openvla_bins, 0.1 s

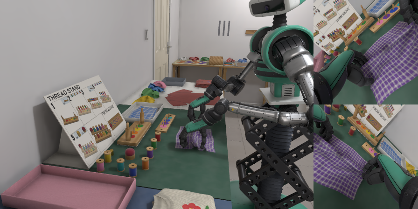R 199 85 1243, -1 96 26, -100 -3 7, 0, tips 16 41 123, 21 56 125, 4 56 125, -12 52 122, -28 54 109. L 157 171 1066, -2 94 34, 93 14 -34, 56, tips 16 -8 125, 21 -79 125, 4 -79 125, -12 -79 122, -28 -82 110. Base. Camera 496, 1 -95 -30

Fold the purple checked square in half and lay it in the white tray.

128 128 128 128 128 128 0 128 128 128 128 128 128 128 128 128 128 128 128 128 128 128 128 128 128 128 128 128 145 128 125 128 128 128 128 128 128 128 128 128 128 128 128 128 128 128 128
